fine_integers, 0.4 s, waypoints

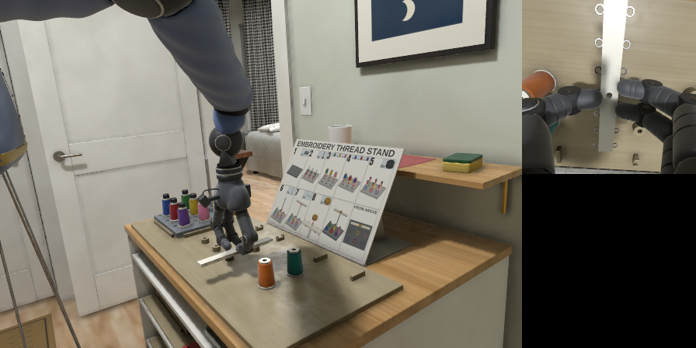R 612 -326 64, 0 0 -100, -17 99 0, 15, tips 0 -19 158, 15 18 160, -15 18 160. Camera 344 -1099 422, 40 89 -21, 90 -42 -8
61205,-32583,6425,2645,-31300,-14,1482,0,-1896,15820,1517,1833,16001,-1517,1838,15989

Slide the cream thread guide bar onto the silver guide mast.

61501,-29689,16043,6521,-30624,-53,0,0,-1297,15520,1517,1333,15801,-1517,1334,15791
